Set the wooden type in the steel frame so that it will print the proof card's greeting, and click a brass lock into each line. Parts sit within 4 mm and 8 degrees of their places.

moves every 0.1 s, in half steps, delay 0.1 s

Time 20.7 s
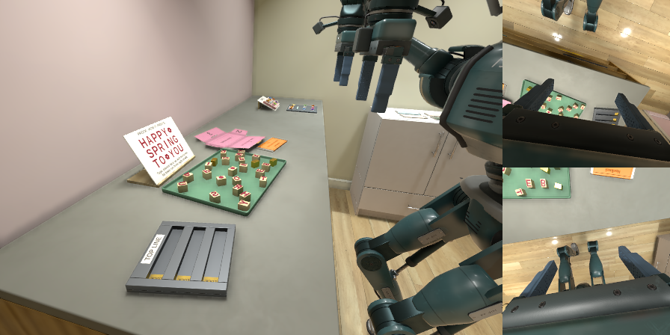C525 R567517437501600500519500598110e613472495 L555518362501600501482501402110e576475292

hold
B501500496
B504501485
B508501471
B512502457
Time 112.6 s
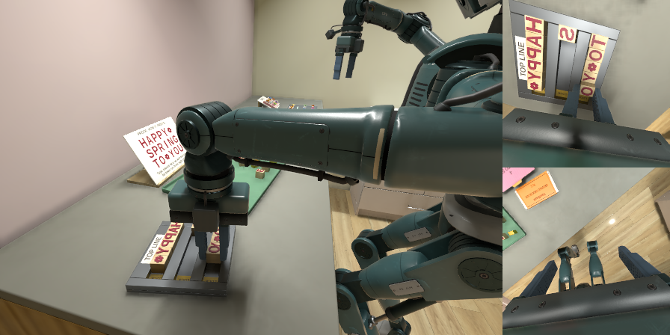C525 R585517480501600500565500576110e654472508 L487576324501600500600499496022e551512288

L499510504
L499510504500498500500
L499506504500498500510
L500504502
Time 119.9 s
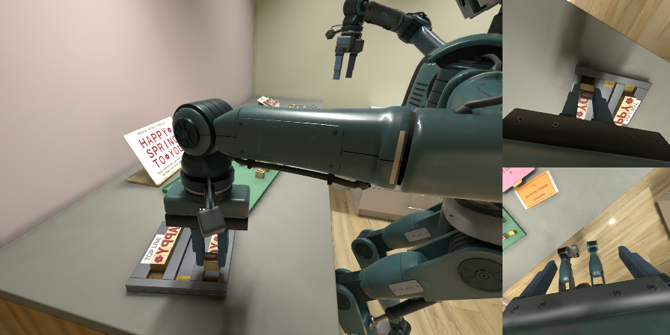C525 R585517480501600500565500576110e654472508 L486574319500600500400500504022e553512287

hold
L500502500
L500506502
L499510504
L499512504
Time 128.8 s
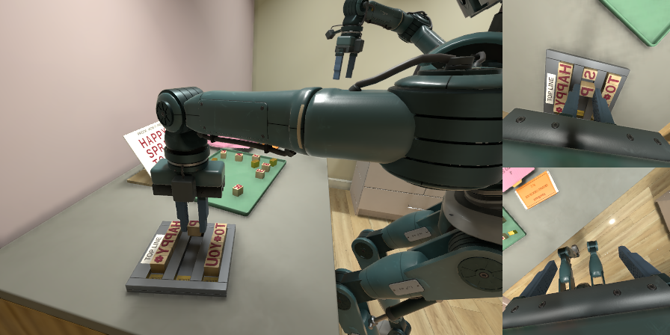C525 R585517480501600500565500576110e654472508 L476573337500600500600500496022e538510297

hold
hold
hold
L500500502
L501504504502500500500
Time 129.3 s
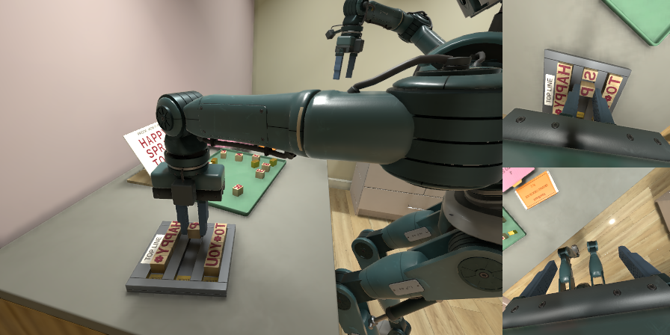C525 R585517480501600500565500576110e654472508 L476574337500600500600500496022e538510298

L501508506
L502510502
L500510502
L500510502
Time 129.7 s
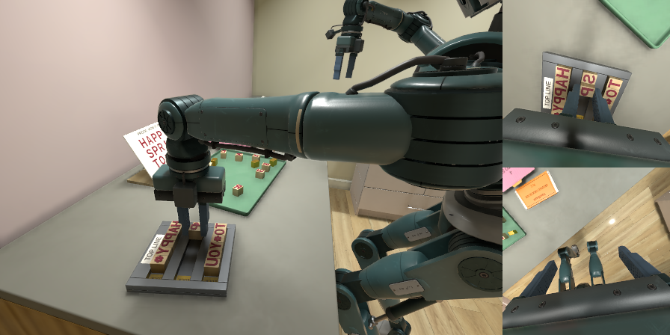C525 R585517480501600500565500576110e654472508 L476576338500600501600500496022e538511298

L500510502
L502508502
L502506502500500500510
hold
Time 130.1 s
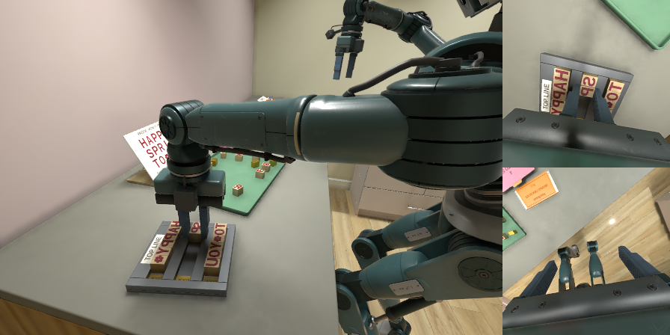C525 R585517480501600500565500576110e654472508 L476577338500600501600500496026e537511298

hold
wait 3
L500494500
L500484502500498500500
L503466509500494500500
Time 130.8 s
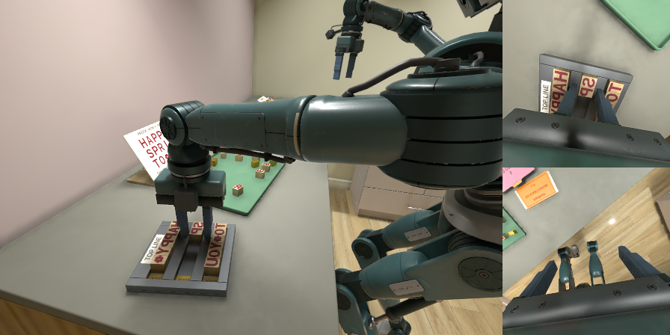C525 R585517480501600500565500576110e654472508 L476576338500600501600500497032e538511298

L509452520500486500500
L518452546500472500500
L528462572500456500500
L536478594500442500500
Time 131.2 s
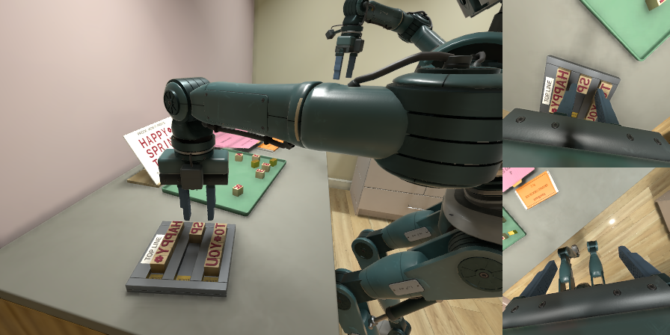C525 R585517480501600500565500576110e654472508 L479567346500600501599500513032e536510299

L542492607500432500500
Re500502500 L545504612500428500500e461494546
L543510609500430498500
L536518596500440500500
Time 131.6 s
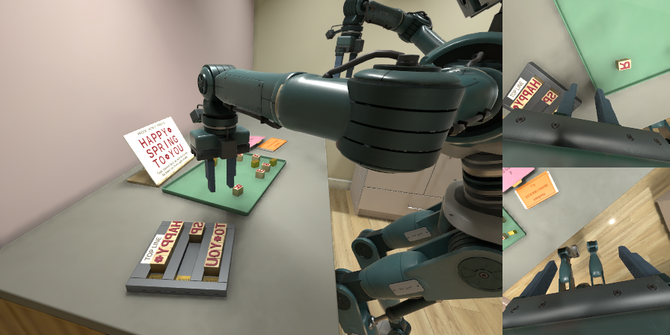C525 R585517480501600500565500576110e654472508 L488566369499600500581500559032e528509309

L531530575500452498500
L520526548502468500500
L510518524502484500500
hold
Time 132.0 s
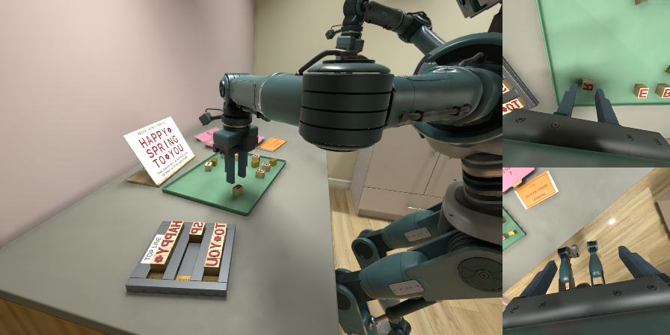C525 R585517480501600500565500576110e654472508 L493571383499600500559500581032e523510316

L502502502500498500500
hold
hold
L499510496500502498500
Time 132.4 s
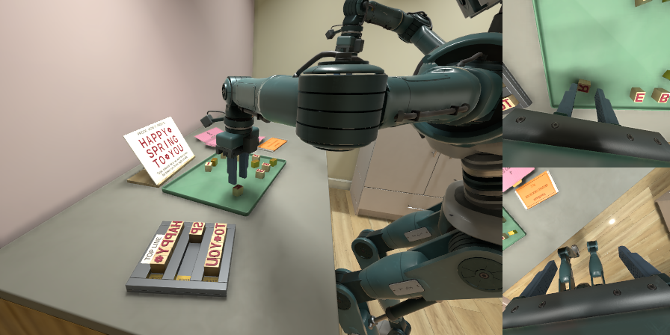C525 R585517480501600500565500576110e654472508 L493572384500600500558500582032e523510316

L497518491500504498500
L497524491
L498524498
L500520500
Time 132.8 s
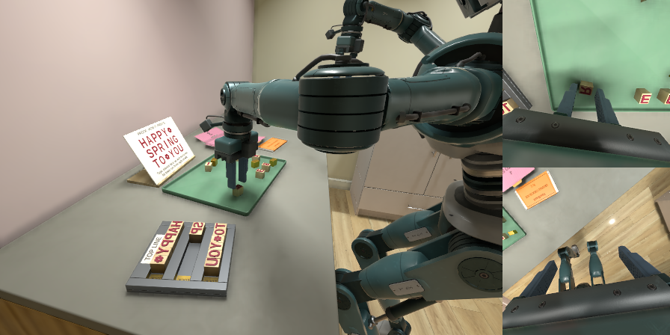C525 R585517480501600500565500576110e654472508 L493576383500600500559500581032e523511316

L500512500
L500506500
hold
hold
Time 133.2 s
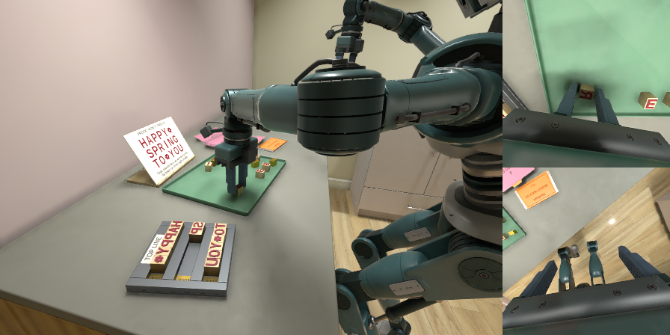C525 R585517480501600500565500576110e654472508 L493578383500600500559500581032e523512316

L502500500500502500479
hold
L500500500
hold
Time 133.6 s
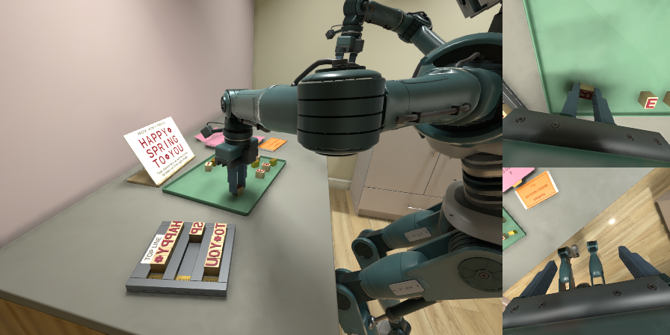C525 R585517480501600500565500576110e654472508 L493578383500600500560500580023e523512316

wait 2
L500494500
L500484500
L498468498500496500500
L497456493500492500500
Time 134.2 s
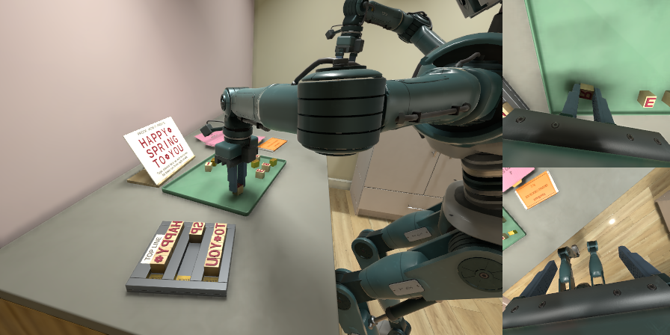C525 R585517480501600500565500576110e654472508 L493576383500600500560500580022e524511316

L493458481500476500500
L488470465500458500500
L481484450500438500500
L477494437500422500500
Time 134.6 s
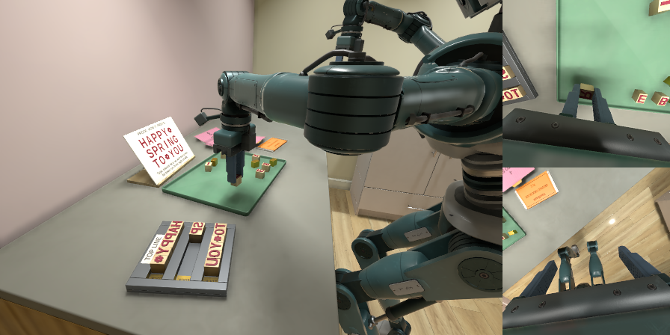C525 R585517480501600500565500576110e654472508 L491568377500600500539500592022e527510311

L474500430500412500500
L474500428500410500500
L474500428500412500500
L474500430500412502500
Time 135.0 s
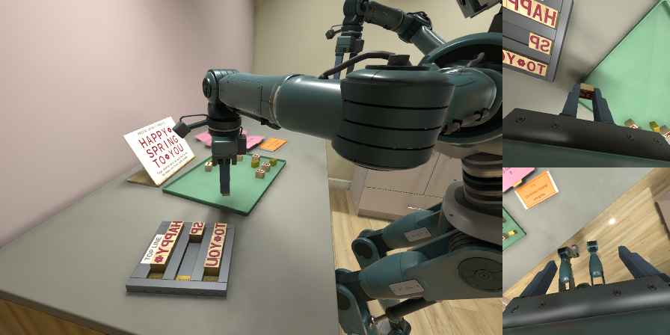C525 R585517480501600500565500576110e654472508 L486567362500600501474499596022e533510303

L474500430500410502500
L474500428500410500500
L474500428500412500500
L476502433500414500500
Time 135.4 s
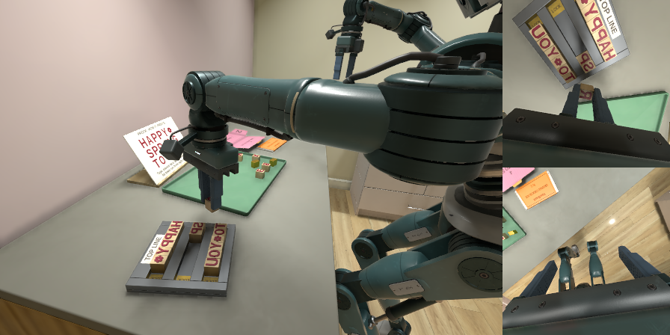C525 R585517480501600500565500576110e654472508 L480568344499600500414499551022e538510298

L478504439500424500500
L483508450500438500500
L489518470500460500500
L495528485500478500500
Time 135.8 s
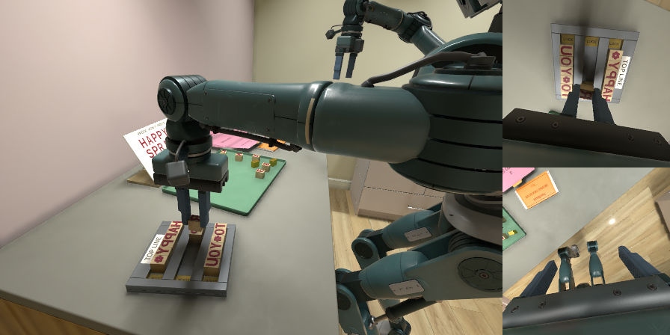C525 R585517480501600500565500576110e654472508 L476569334500600500400500509022e540510296

L499524496
L500516500
L500508500
hold
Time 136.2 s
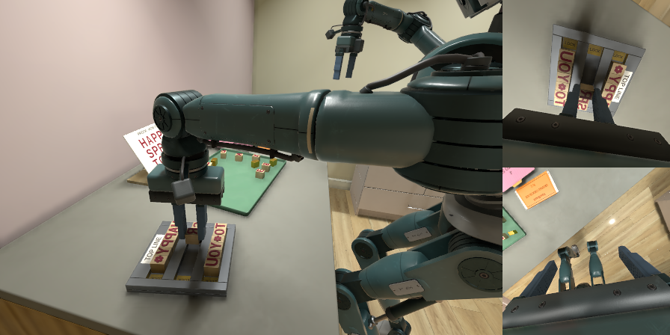C525 R585517480501600500565500576110e654472508 L476574333500600500400500504022e540510296

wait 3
L500502502
L500504502
L500508502
L500510502
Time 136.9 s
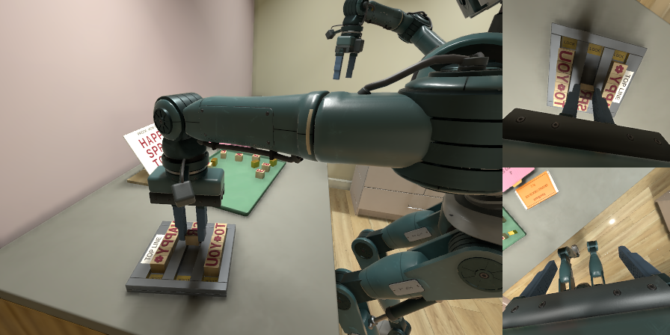C525 R585517480501600500565500576110e654472508 L476574333500600500400500504022e540510296

L500512502
L502512502
L502510502
L500508502
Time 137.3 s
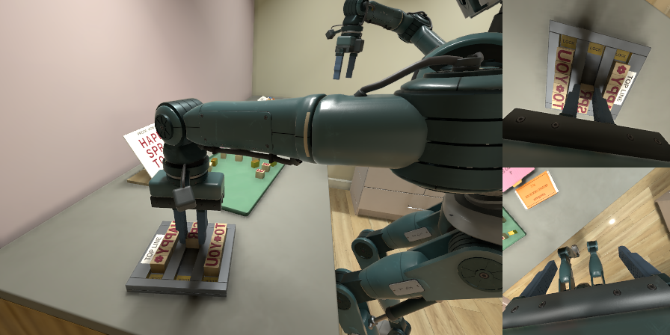C525 R585517480501600500565500576110e654472508 L476577333500600500400500504022e539511296

L500506502500500500510
hold
hold
hold
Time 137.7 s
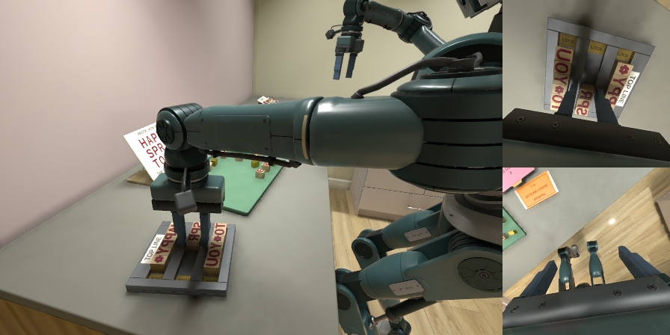C525 R585517480501600500565500576110e654472508 L476578334500600500400500504032e539511297

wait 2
L500492500
L500484502
L498466512500506500500
L497452528500516500500
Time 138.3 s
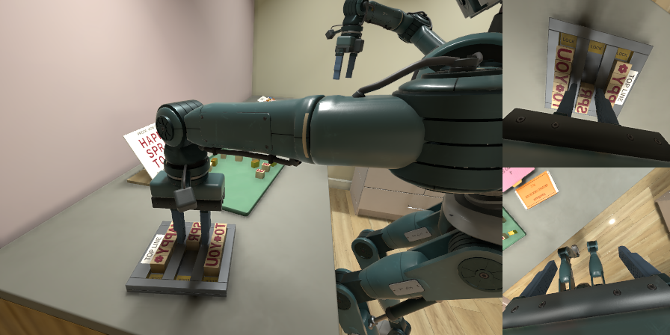C525 R585517480501600500565500576110e654472508 L476575334500600500400500504032e539510297

L496454558500532500500
L494462588500548500496
L492478614500562500500
L490494626500570500500
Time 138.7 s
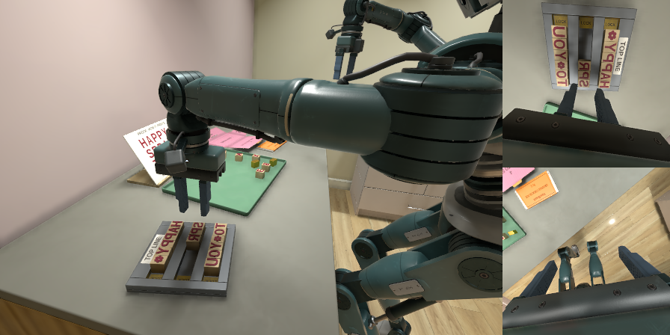C525 R585517480501600500565500576110e654472508 L474566349500600500405499533028e531511305

L490500634500574500500
L490500634500572500500
L490500634500572500500e450496599
L490502634500574500500
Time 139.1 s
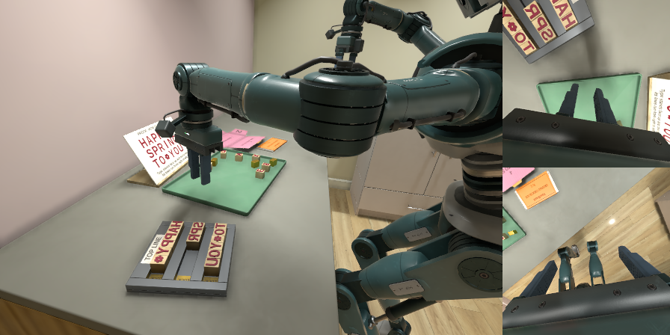C525 R585517480501600500565500576110e654472508 L472565378500600500437500577028e519512325

L490504634500574502500
L491510630500570502500
L492522612502562500500
L494530588502550500500
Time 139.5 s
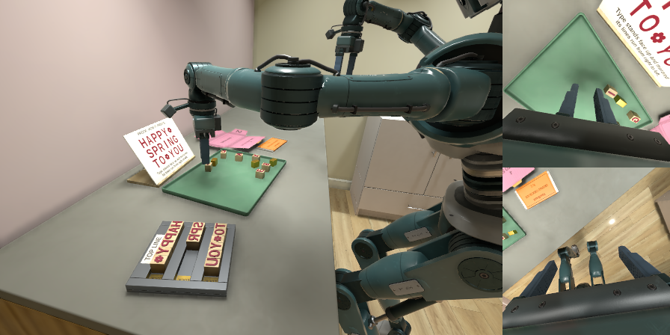C525 R585517480501600500565500576110e654472508 L469567407500600500486500599028e513513350

L496526554500530500500
L497516526500514500500
L498508510502506502500
hold
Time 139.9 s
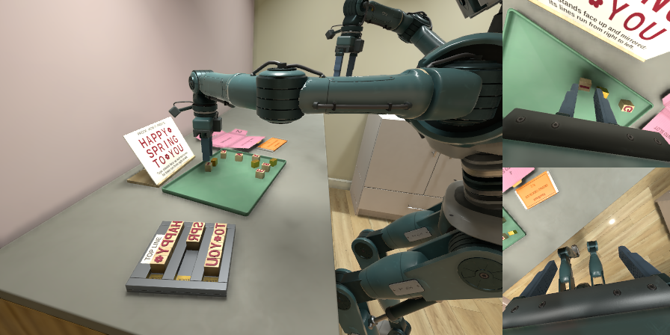C525 R585517480501600500565500576110e654472508 L468572418500600500507500600028e513514358

L498500498500500500500
L498500498
hold
hold
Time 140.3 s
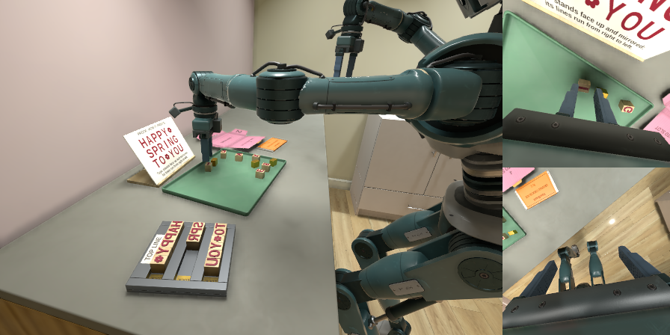C525 R585517480501600500565500576110e654472508 L468572418500600500507500600028e513514358

L500500498
L501500494
L503500494
L503498494
hold
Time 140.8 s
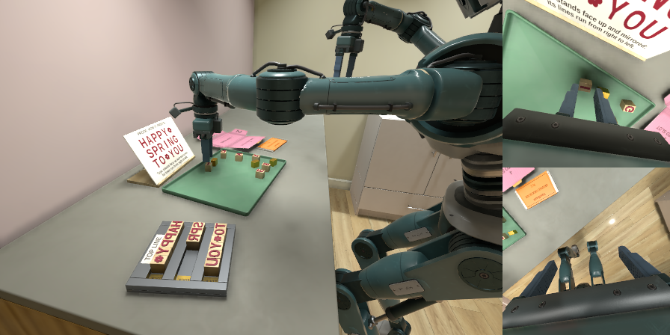C525 R585517480501600500565500576110e654472508 L469572416500600500507500600028e513514357

L498500498
hold
L500500500
hold
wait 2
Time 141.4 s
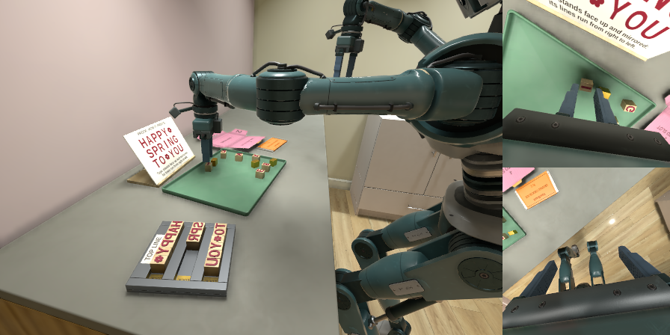C525 R585517480501600500565500576110e654472508 L468572416500600500507500600028e513514357

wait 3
L498510500
L496520499500498498500
L498526500
L500524502
L500520500
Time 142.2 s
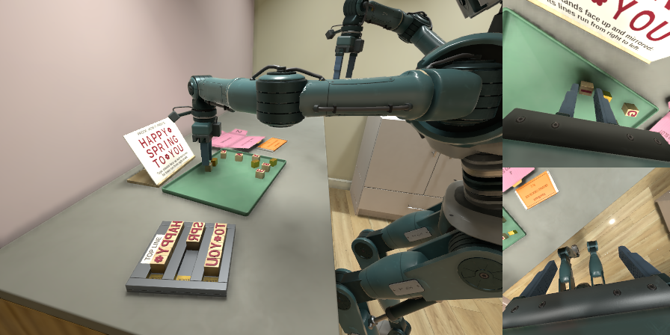C525 R585517480501600500565500576110e654472508 L468576416501600500506500600028e513516358

L500512500
L500506500
hold
hold
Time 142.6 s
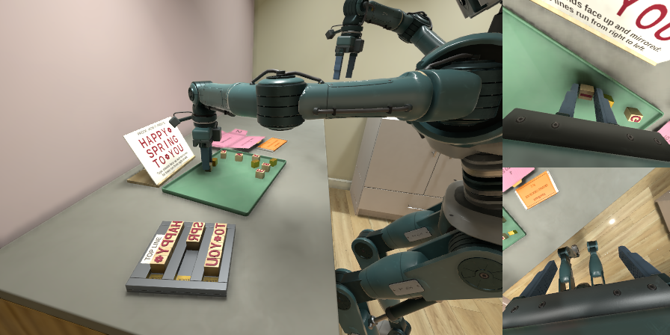C525 R585517480501600500565500576110e654472508 L468578416501600500506500600028e513517358

L500500500500500500483
hold
hold
hold
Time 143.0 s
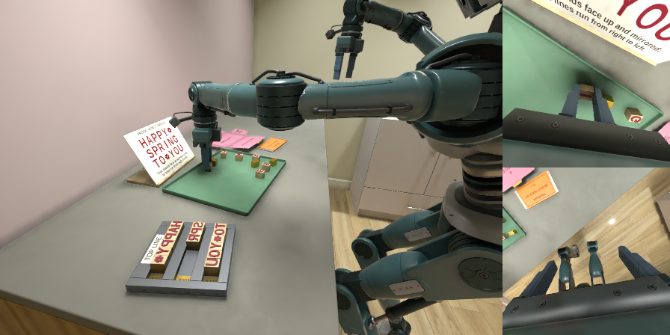C525 R585517480501600500565500576110e654472508 L468578416501600500506500600023e513517358

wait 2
L500494500
L500484500
L501468496500498500500
L502456490498494500500
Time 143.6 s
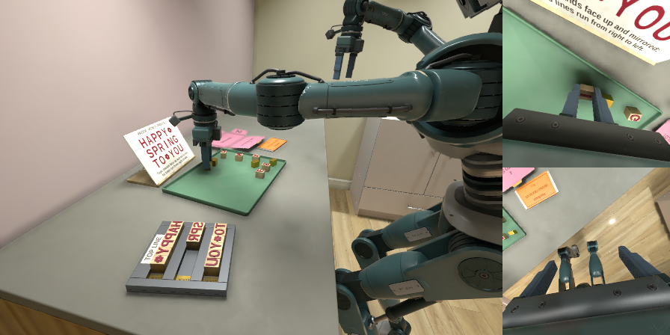C525 R585517480501600500565500576110e654472508 L468576416501600500506500600022e513516357

L502456466498482500500
L503468440500470500500
L504484409500456500500
L508496390500444500500
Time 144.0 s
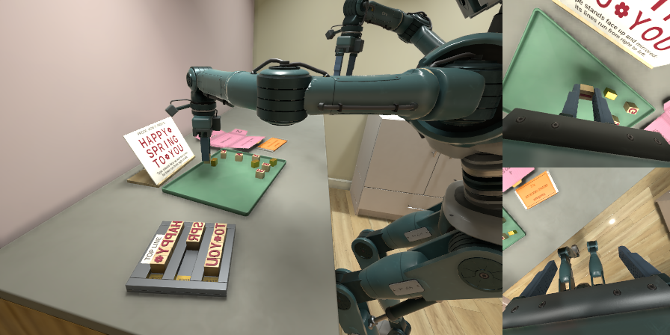C525 R585517480501600500565500576110e654472508 L469568407500600500489500599022e514513344

L510500378500436500500
L510500374500434500500
L508500374500434498500
L509500372500434498500
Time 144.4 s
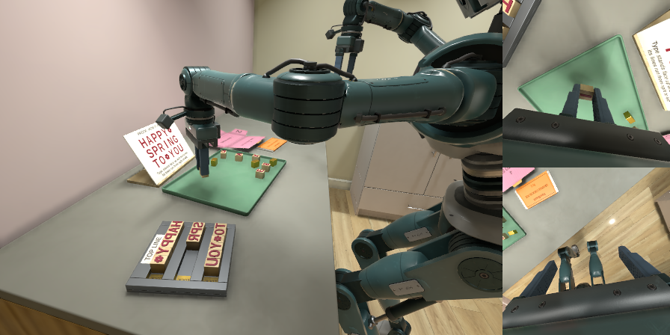C525 R585517480501600500565500576110e654472508 L471568380500600500444500583022e521512320

L508500374498436500500
L508500375498436500500
L508500375500436500500
L509500380500438500500
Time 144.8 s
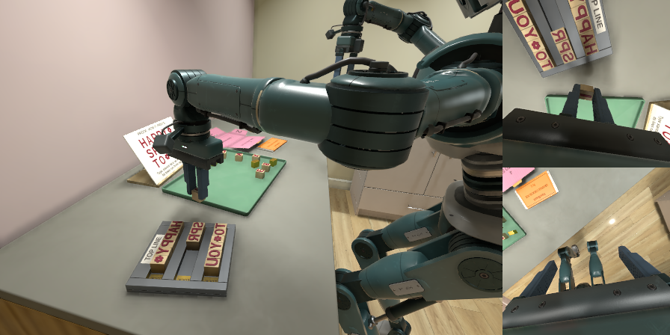C525 R585517480501600500565500576110e654472508 L474568352500600500411500546022e533511303

L508502390500444498500
L506508412500454498500
L504522442498470500500
L501530472498486500500
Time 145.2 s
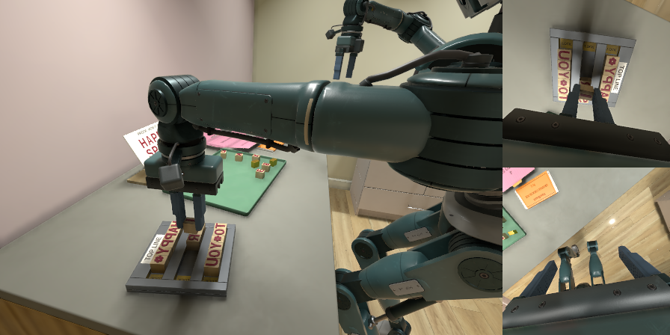C525 R585517480501600500565500576110e654472508 L475569330500600501400500508022e541510295

L500526490500494500500
L500516498
L500506500
hold
